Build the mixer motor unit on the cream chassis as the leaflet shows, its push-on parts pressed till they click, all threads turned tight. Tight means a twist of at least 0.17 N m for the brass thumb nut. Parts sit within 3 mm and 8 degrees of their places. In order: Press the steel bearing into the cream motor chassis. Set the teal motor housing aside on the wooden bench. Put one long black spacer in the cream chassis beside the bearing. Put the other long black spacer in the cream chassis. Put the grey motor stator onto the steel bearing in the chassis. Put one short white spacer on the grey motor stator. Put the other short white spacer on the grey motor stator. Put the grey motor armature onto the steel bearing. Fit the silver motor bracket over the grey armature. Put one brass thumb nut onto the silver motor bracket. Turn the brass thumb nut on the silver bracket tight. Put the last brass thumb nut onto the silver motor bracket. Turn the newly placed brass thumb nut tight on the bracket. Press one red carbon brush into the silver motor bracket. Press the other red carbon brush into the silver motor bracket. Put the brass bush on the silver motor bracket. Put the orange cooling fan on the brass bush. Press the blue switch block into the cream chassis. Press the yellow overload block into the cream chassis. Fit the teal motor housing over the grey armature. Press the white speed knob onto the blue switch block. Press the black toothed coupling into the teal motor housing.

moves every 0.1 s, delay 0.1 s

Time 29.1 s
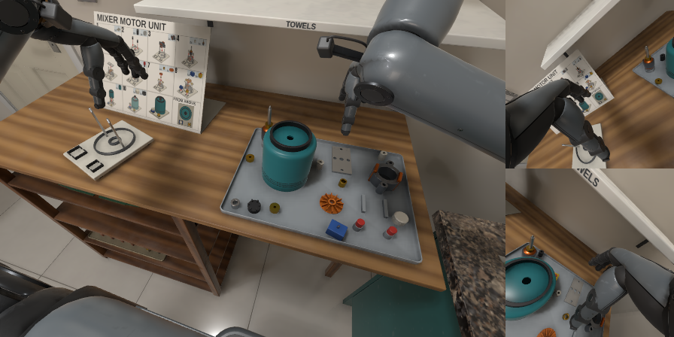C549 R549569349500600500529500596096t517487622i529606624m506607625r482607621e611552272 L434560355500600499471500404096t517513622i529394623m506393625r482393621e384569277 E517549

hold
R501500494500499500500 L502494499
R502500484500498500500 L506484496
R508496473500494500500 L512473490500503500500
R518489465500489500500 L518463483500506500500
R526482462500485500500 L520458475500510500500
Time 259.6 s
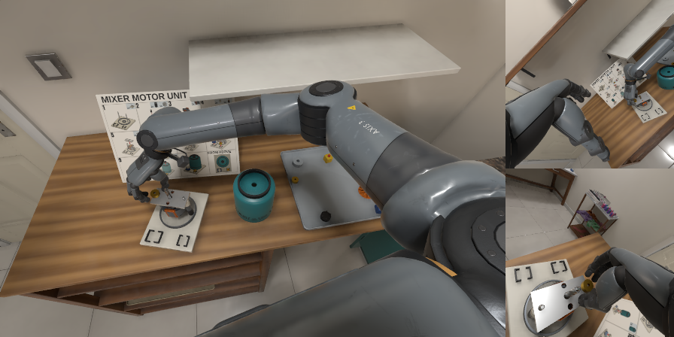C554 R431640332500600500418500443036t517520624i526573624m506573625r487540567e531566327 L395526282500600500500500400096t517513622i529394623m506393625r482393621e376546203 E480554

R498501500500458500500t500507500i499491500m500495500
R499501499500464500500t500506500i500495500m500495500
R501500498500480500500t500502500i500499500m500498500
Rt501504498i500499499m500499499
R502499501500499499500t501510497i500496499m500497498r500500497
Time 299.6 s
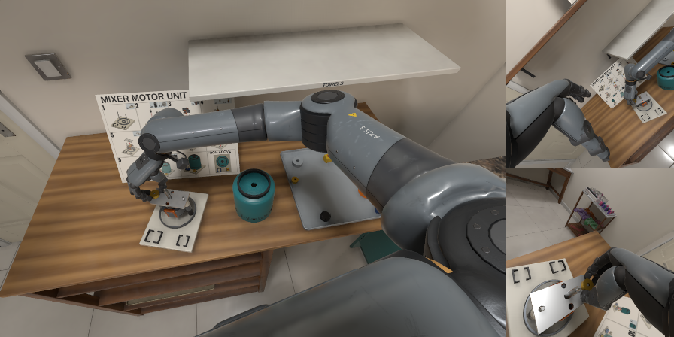C554 R430641331500600500412500453021t516528623i525566625m506564624r487540564e534569327 L395526282500600500500500400096t517513622i529394623m506393625r482393621e376546203 E480554

Rt500494500i501506500m500506500r500500501
Rt501493500m500506501r500500502
Rt501495500i500503500m500505501
Rt501498500
R500498499
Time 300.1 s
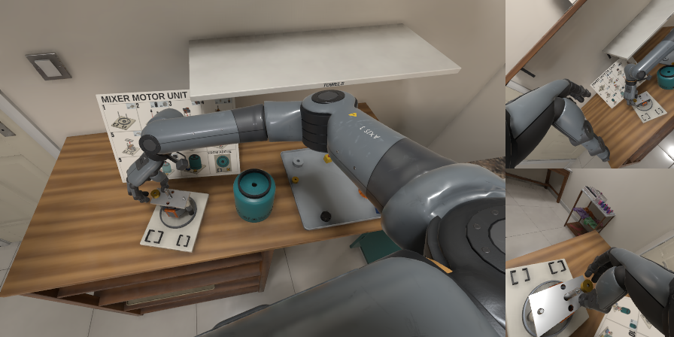C554 R430641331500600500412500453035t517521623i526573625m506571624r487540566e534569327 L395526282500600499500499400096t517513622i529394623m506393625r482393621e377546203 E480554

R500498499500493500500m500501500
R500499500500475500500
R500500501500461500500t500504500i500496500m500495500
R499500500499458500500t500510500i500495500m500495500
R498501500500460500500m500495500
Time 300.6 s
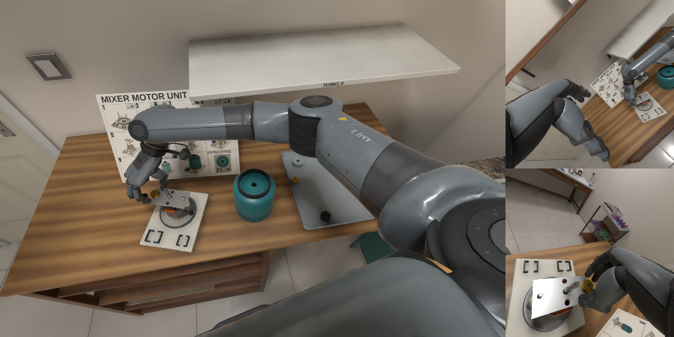C554 R430641331500600501431500428035t517521623i526572625m506572625r487540566e526571324 L395526282499600500500500400096t517513622i529394623m506393625r482393621e376546203 E480554

R499500499500468500500t500503500i500495500m500495500
R500499498500483499500t500502500i500495500m500495500
R501499499i500498499m500499499
Rt501511497i500496498m500497498r500500498
R501500501500508500500t502519495i500493498m500494497r500500497
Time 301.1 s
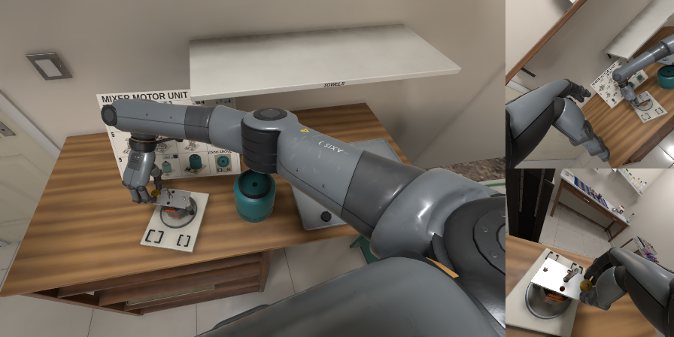C554 R431641331500600500469500405021t517527624i525565625m506564624r487540566e509569315 L396526282500600500500500400096t517513622i529394623m506393625r482393621e377546203 E480554

R500500500500523500500t502514496i500495499m500495498e535503521
R500500499500535500500i500494499r500500497
R501500498500541500500t501505499i500497499m500499500r500500499
R500500498500545500500t500499500i500500499m500501500r500500502
R500499498500535501500t500498500i500501499m500502500r500500502e534493512
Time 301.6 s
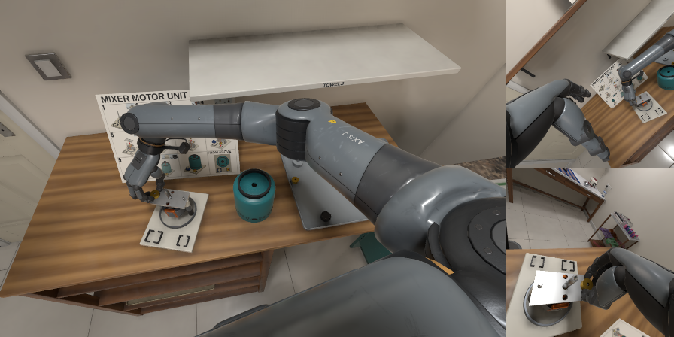C554 R430641332501600500430501428016t516530623i525565624m506561623r487540562e526570324 L395526282500600499500499400096t517513622i529394623m506393625r482393621e376546203 E480554

R500499498500516501500t500498500i500502500m500503500
R499499498500504501500t501498500i500503500m500503500
Rt501497500i500504501m500504501
R500500501500488500500t501494500i500504501m500506501r500500501
R500499501500468499500t501497500m500504501r500500502
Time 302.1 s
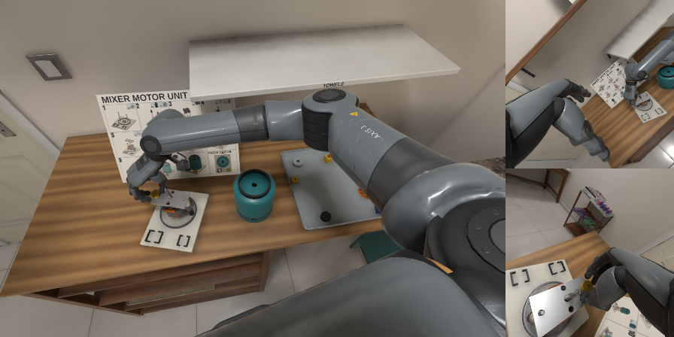C554 R431641331500600500411500454025t516526623i526569624m506566623r487540564e535569327 L396527282500600500500500400096t517513622i529394623m506393625r482393621e377546203 E480554

R500500501500458500500t500500501i500495500m500497501
R499500500500458500500t500501500i499490500m500496501
R499501500500461500500i500495500r500500501
R499500499500473499500i500501500m500495500
R501499499500488499500t500504499i500498499m500499499
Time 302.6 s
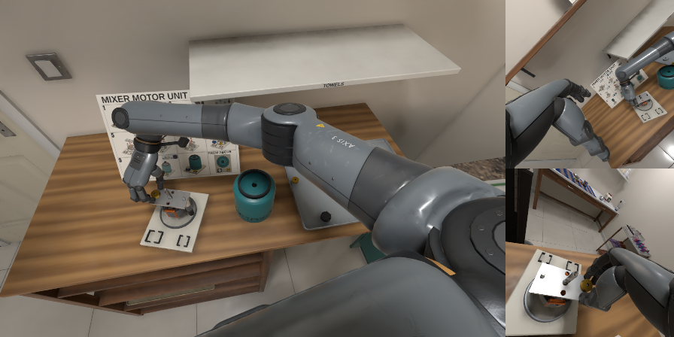C554 R430641331499600500459499409025t517524623i525565625m506565625r487540566e514570318 L396527282500600499500499400096t517513622i529394623m506393625r482393621e377546203 E480554

Rt501512498i500494499m500496498r500500498
Rt502520495i499490497m500494496r500500497
Rt502522494i499489497m500492497
Rt503519494r500500497
R500500500500505500500t503519494i499487496m500492498r500500497
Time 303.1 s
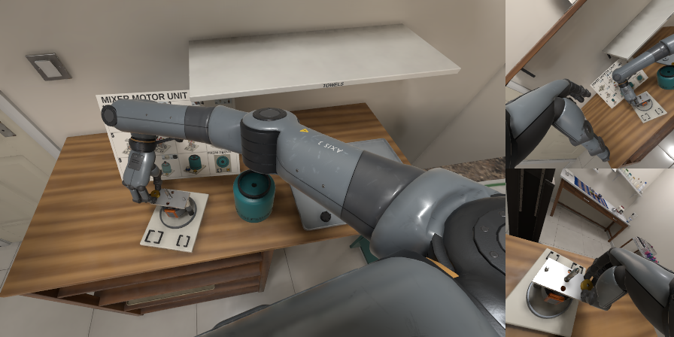C554 R430641331500600500469500405016t516530622i525564624m506561623r487540564e508569314 L395527282500600499500499400096t517513622i529394623m506393625r482393621e376546202 E480554

R500501500500518500500t503515496i499488497m500494499e529503517
R502501500500530500500t502513497i499490497m500497499r500500497
R502501500500536500500t502514496i499490497
R502502500500536500500t502510497i499493498m500498499e543499517
R501502499500534501500t501502500i500498500m500499500r500500501
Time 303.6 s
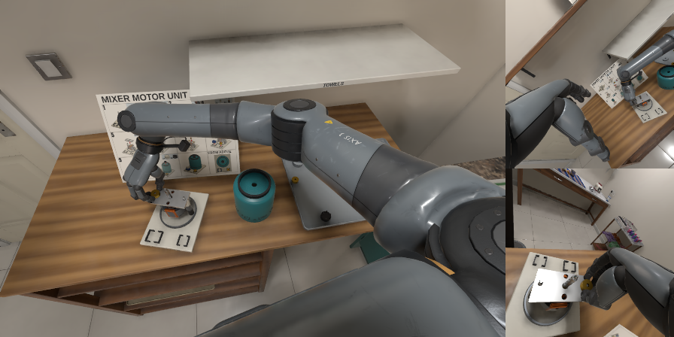C554 R430641332500600500436500423016t516530623i525564625m506560623r487540560e523570323 L395526282500600500500500400096t517513622i529394623m506393625r482393621e376546203 E480554

R501501499500528501500t501499500i500501500m500499500r500500502
R501500499499516500500t501499500i500501500m500501500
Rt501498500i500502500m500501500
Rt501498500i500503500m500502500
R500500500501494500500t501493500i501507500m500509500r500500501
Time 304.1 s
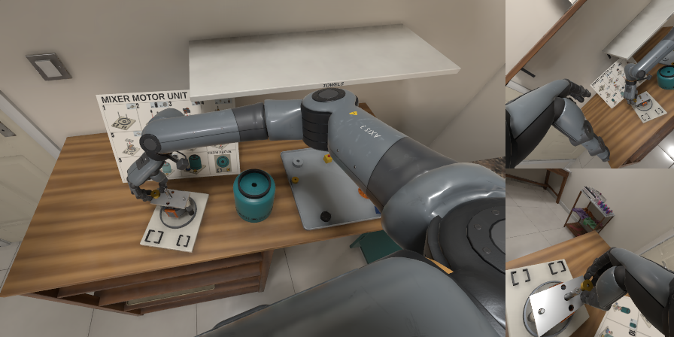C554 R431641331500600499411500454020t516527623i525565625m506562624r487540562e535569327 L395527282500600499500499400096t517513622i529394623m506393625r482393621e377546203 E480554

R500499500501476500500m500512500r500500503
R500499500500461500500t501505500i499494500m500503501r500500505
R499500500499457500500t500506500i499494500m500502501
R498501501500458500500i499494500m500501501
R499501500500467500500t500504500m500503500
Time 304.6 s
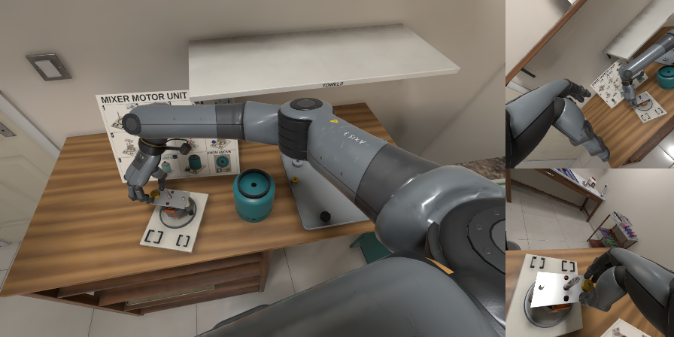C554 R431641332500600500442500419025t517526623i525566625m506570624r487540566e521571322 L395526282499600500500500400096t517513622i529394623m506393625r482393621e376546203 E480554

R501500499500483500500
Rt500500501
Rt501506498i500494498m500495499r500500499
R501500501500508499500t502515495i499490497m500491497r500500497e511498507
R500501501500523499500t502519494i499489497m500490497
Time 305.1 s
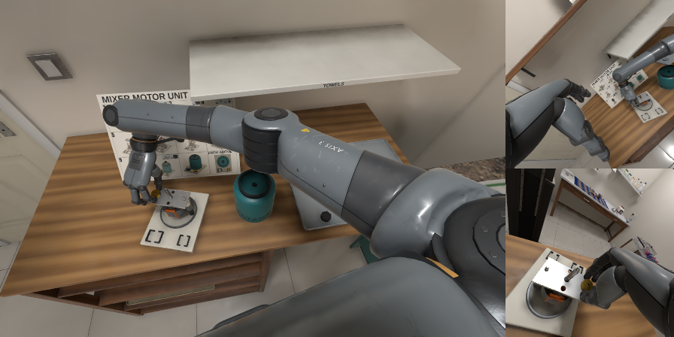C554 R431641331499600500469499405024t517528624i525565625m506572624r487540567e509569315 L395527282500600500500500400096t517513622i529394623m506393625r482393621e377546203 E480554

R500500500500535500500t502514496i499491498m500495499r500500497
R500500499500541501500t501506499i500495499m500501501r500500501
R500500499500545500500t500499500i500499499m500504501r500500502e548493518
R500499499500535500500t500498500i500501500m500505501
R499499499500517501500t500497500i500501500m500505501
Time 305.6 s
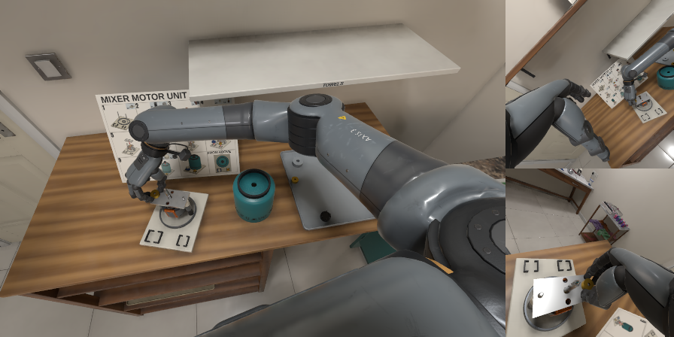C554 R431641331501600500419501441019t516530623i525566625m506566623r487540565e530569326 L395526282500600500500500400096t517513622i529394623m506393625r482393621e376546203 E480554

R498499499t501497500i500501500m500504500
Rt501496500i500503500m500504500
R500500501500487500500t501494500i501506499m500504500
R501500501500468500500t500497501i500503500m500501501r500500501
R500500500500458500500t500504501i499494500m500494501
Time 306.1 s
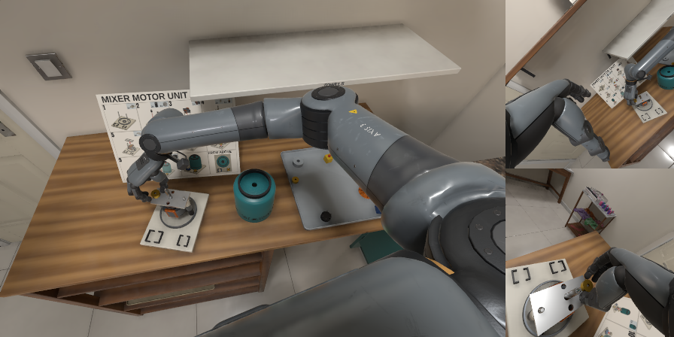C554 R431641331500600500415500448030t517524623i526569625m506572624r487540566e533568327 L395526282500600499500499400096t517513622i529394623m506393625r482393621e377546203 E480554

R498500499499457500500t500505500i500496500m500489501
R498500500500460499500t500506500i499494500
R500500499500473499500t500505500i500499500
Rt500503499i500497499m500500499
R502499500500498500500t501511497i499493498m500498498r500500498
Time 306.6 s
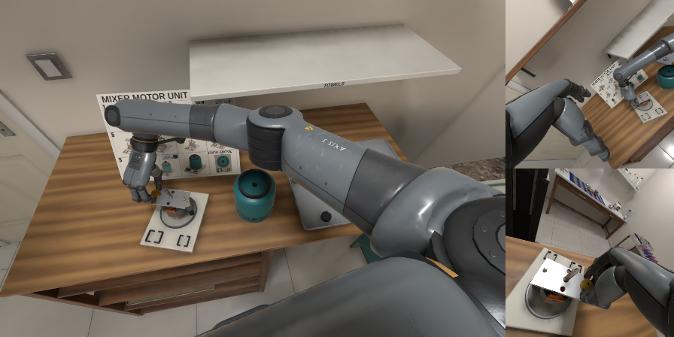C554 R431641331500600500467500406020t517528624i525566625m506563625r487540566e510569316 L396527282500600499500499400096t517513622i529394623m506393625r482393621e377546203 E480554

R502500500500501500500t502520493i499489497m500494496r500500497
R501500500500513500500t503522492i499489496m500492496e519500514
R500500500500529499500t503522493i499488497m500491497r500500497
R500500499500538500500i499487496r500500497
R501500499500543501500
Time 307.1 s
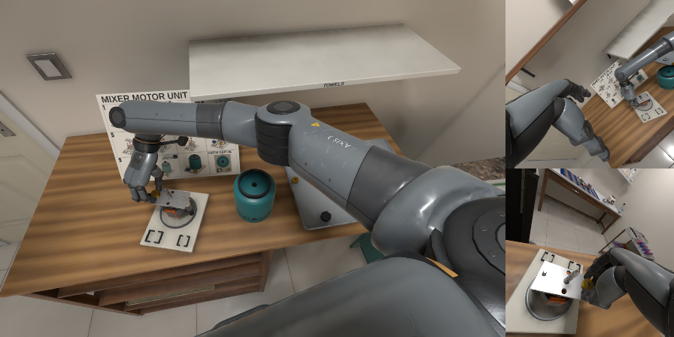C554 R431641332501600500444500417015t516531623i525565625m506561623r487540563e523569323 L396527282500600500500500400096t517513622i529394623m506393625r482393621e377546203 E480554

R501500499500543501500m500493497r500500497e544491517
R500500499500528500500
hold
R499500499500502500500t505521493r500501498
hold
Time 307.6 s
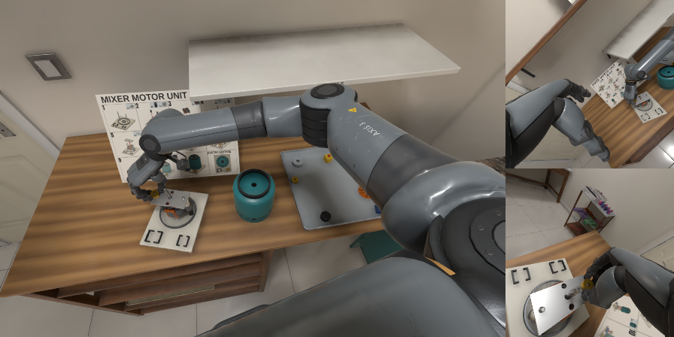C554 R431641331500600500412500453015t515531623i525565625m506561623r487541559e534567327 L395526282500600499500499400096t517513622i529394623m506393625r482393621e376546203 E480554

hold
R500500499500499500500t504516495i499490497m500495498
R500499499500498500500t501506498i500497499m500498499
R500499499500498500500t500499500i500501500m500501500r500500501
R500499499500496500500i500501500m500501500
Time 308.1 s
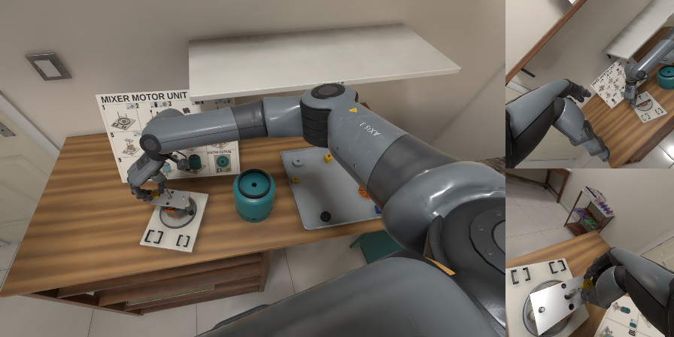C554 R431641331500600500412500453016t516530623i525565625m506561623r487541558e534567327 L395526282500600499500499400096t517513622i529394623m506393625r482393621e377546203 E480554

R500498499500488500500t500499500i500502500m500502500
R500499500500479500500t501504500i500498500m500500501r500499508
R500500500500471500500t502510498i500495499m500497499r500499506
R499500500500466500500t502515496i499493498m500494498r500500502
R499500500500463500500t502518494i499491497m500492497r500500497
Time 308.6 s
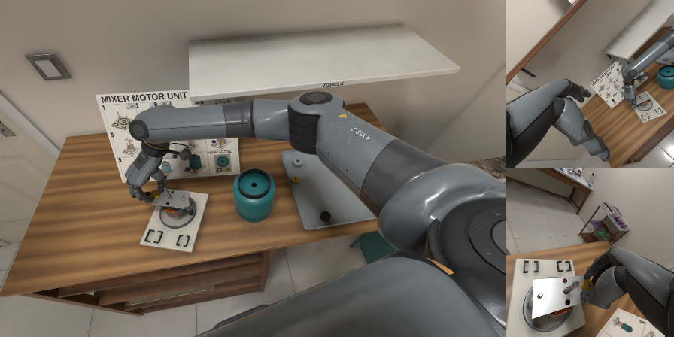C554 R431641331500600500429500429018t517529624i525565625m506563624r487540564e527569325 L395526282500600500500500400096t517513622i529394623m506393625r482393621e376546203 E480554

R499501500500465500500t502519494i499491497m500492497r500500497
R499500499500478499500t502521493i499489497m500491497r500500497
R500500499501492499500t501522492m500491496r500500497
hold
Rr500501497
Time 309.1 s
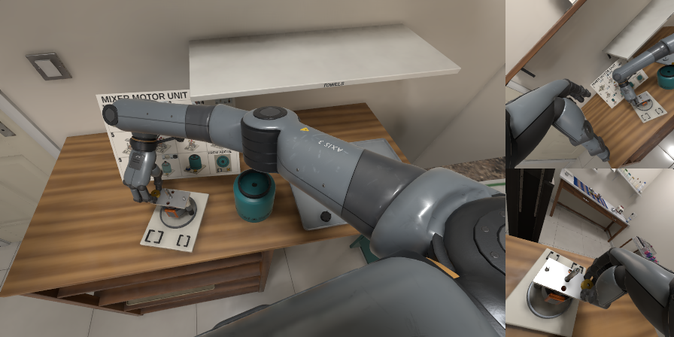C554 R431641331500600499469499405016t517530623i525564624m506561624r487541560e509569315 L396526282500600499500499400096t517513622i529394623m506393625r482393621e377546203 E480554

R500500500500503500500
R499500500500515500500e521499515
R499501500501529500500
R500501500500536500500r500501499
R500501500500536500500t502517495i499492498m500493498
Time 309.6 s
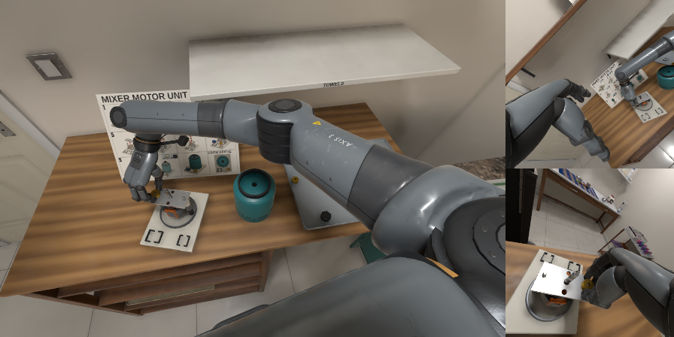C554 R431641332500600500449501414015t515531623i525564624m506562623r487542557e518569321 L395526282500600500500500400096t517513622i529394623m506393625r482393621e377546203 E480554

R499501499500534500500t501506498i500497499m500497499r500501500
R499501499500530501500t501499500i500501500m500500499r500499501e528491511
R499500500500518501500t501499500i500502500m500501500
R500499500t501499500i500503500m500502500
R500499500500501500500t501499500i500503500m500502500
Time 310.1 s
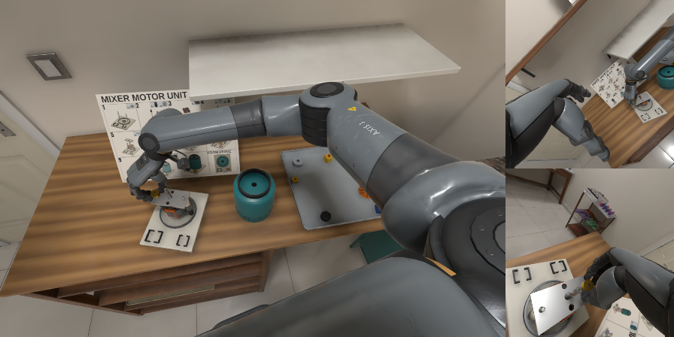C554 R431641331500600500412500453020t515528623i525566624m506564624r487542557e534566328 L395526282500600500500500400096t517513622i529394623m506393625r482393621e377546203 E480554

R500499500500497500500t501494500i501505500m500506500r500500501
R500499501500480500500t501492500i501506500m500508501r500499505
R500500500500463500500t501503500i500498500m500499501r500499509
R499501500500457500500
R498501500500458500500t501506500i500496500m500495500
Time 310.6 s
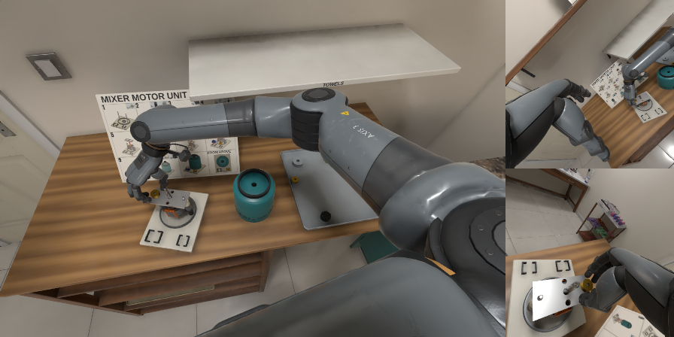C554 R431640332500600500428500431031t516522623i526571624m506570624r487540562e527568325 L395526282499600500500500400096t517513622i529394623m506393625r482393621e376546203 E480554

R499500500500465500500t500505500i500496500m500495500
R501500499500480499500t500501500i500500501m500499500
R502500499500493499500t501509498i500496499m500496499r500500499
Rt502518495i499492498m500493497r500500497
R501500500500505500500t502523492i499490497m500491496
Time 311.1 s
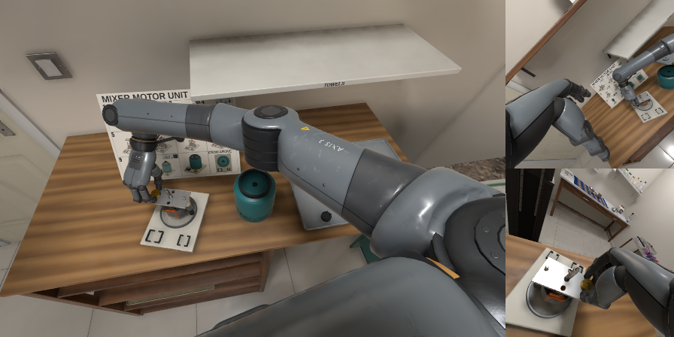C554 R431641331500600500469500405019t517528624i525566625m506563624r487541566e509568315 L396526282500600500500500400096t517513622i529394623m506393625r482393621e377546203 E480554

R500500500500520500500i499491497r500500497e529500519
R500500499500533500500t504522492i499488496m500490496r500500497
R501500498500540500500t502512497i499493499m500495499r500500499
R501500499500545500500t500501500i500499500m500501500r500500501e547492520
R500499498500538500500t500499500i500501500m500502500r500500502
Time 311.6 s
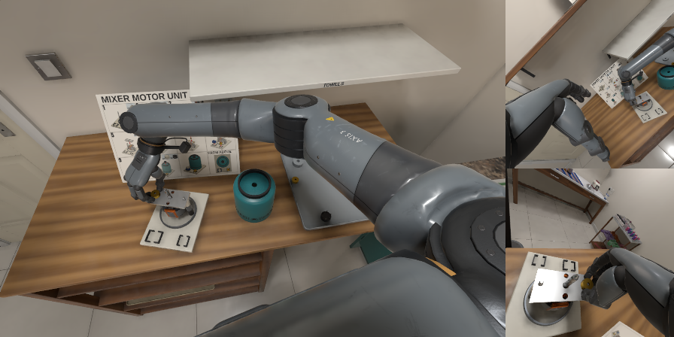C554 R431641332500600500433500426015t516531623i525565624m506561624r487541562e524569324 L395526282500600500500500400096t517513622i529394623m506393625r482393621e377546203 E480554

R500499498500520501500t500498500i500502500m500502500
R499499499500506501500t501498500i500502500m500502500
R499499500t501498500i500503500m500503500
R500499501500491500500t501493500i501506500m500508500r500500501
R501499501500472500500t502493500m500508500r500500502
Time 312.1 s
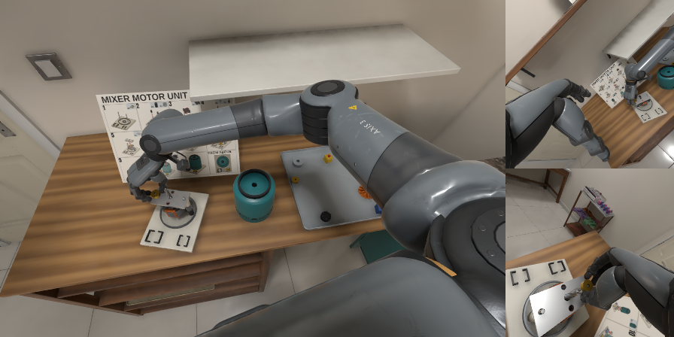C554 R431641331500600500411500454023t515527624i525568625m506565624r487541564e534565328 L396527282500600499500499400096t517513622i529394623m506393625r482393621e377546203 E480554

R500500501500460500500t501501500i500495500m500496501r500500503
R499501500500458500500t501502500i500495500m500496501
R498501500500460499500t500502500i499495500
R499500499500469499500t500501500i500497500m500498500
R501500499500485500500t500507499i500497499m500497499r500500499
